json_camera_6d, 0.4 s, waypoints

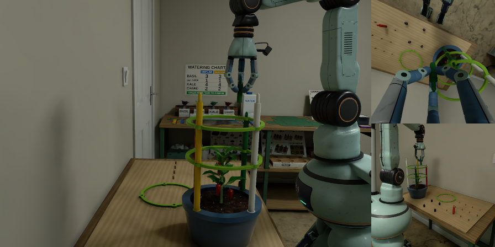R 168 -110 967, -2 98 19, -16 19 -97, 12, tips 0 -13 146, 12 7 146, -13 7 146. Base. Camera 1257, 2 -98 -19
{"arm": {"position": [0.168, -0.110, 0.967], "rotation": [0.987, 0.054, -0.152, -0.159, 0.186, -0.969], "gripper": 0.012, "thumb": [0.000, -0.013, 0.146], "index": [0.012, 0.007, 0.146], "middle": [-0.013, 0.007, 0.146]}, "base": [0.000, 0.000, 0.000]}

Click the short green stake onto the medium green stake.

{"arm": {"position": [0.170, -0.096, 0.900], "rotation": [0.994, 0.044, -0.101, -0.107, 0.182, -0.977], "gripper": 0.000, "thumb": [0.000, -0.007, 0.143], "index": [0.003, 0.002, 0.142], "middle": [-0.005, 0.003, 0.143]}, "base": [0.000, 0.000, 0.000]}
